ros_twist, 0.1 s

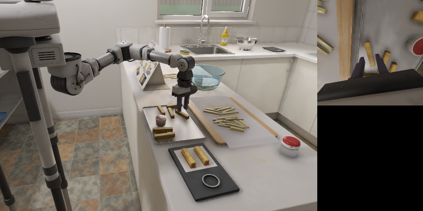R 736 -122 48, 1 0 -100, -98 -21 -1, 32. Base. Camera 218 -952 542, 38 81 -45, 91 -41 3

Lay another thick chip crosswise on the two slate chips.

twist: {linear: {x: -0.001, y: -0.005, z: -0.061}, angular: {x: 0.00, y: 0.00, z: 0.00}}
gripper: {position: 0.029}
cmd_vel: {linear: {x: 0.000, y: 0.000}, angular: {z: 0.00}}
